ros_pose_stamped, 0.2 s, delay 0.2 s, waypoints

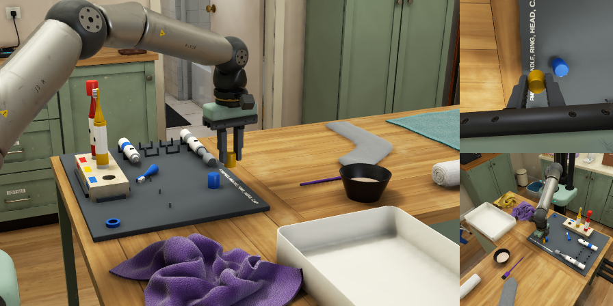R 610 355 76, 0 0 -100, -99 -11 0, 25. Base. Camera 142 -773 524, 36 87 -34, 92 -38 0
pose: {position: {x: 0.6103, y: 0.3546, z: 0.0765}, orientation: {x: -0.744, y: 0.668, z: -0.001, w: 0.001}}
gripper: {position: 0.0252}
base: {forward: 0.0000, left: 0.0000, turn_left: 0.000}

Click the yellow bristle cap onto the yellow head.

pose: {position: {x: 0.5755, y: 0.3701, z: 0.1114}, orientation: {x: -0.744, y: 0.668, z: 0.003, w: 0.002}}
gripper: {position: 0.0000}
base: {forward: 0.0000, left: 0.0001, turn_left: 0.000}
